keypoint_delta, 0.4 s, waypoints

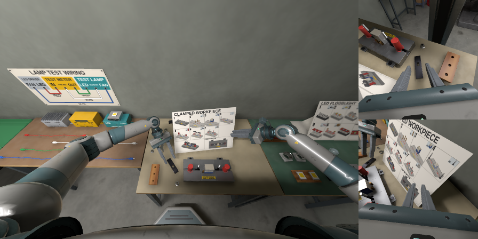R 347 627 439, -55 70 45, 64 0 77, 20. L -62 735 319, 37 76 -54, -82 0 -57, 50. Base. Head 0 48. Camera 793, 0 75 67, 100 0 0

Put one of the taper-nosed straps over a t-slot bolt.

R500500500 L517538479497501499498502498 B500500500
